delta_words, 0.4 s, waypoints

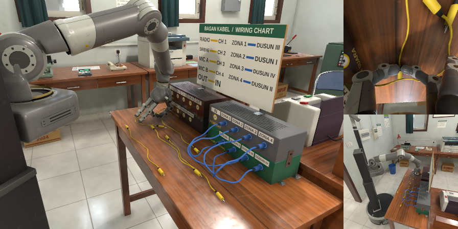R -69 482 1180, -12 99 10, -90 -6 -44, 1, tips 0 -14 158, 30 117 164, 0 10 160, -30 117 164. Base. Camera 494, 0 37 93, 100 0 0

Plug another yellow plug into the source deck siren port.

R left 13 up 49 near 24 cw 1 close 1t500507496i500490507m500488493r500490507 B500500500
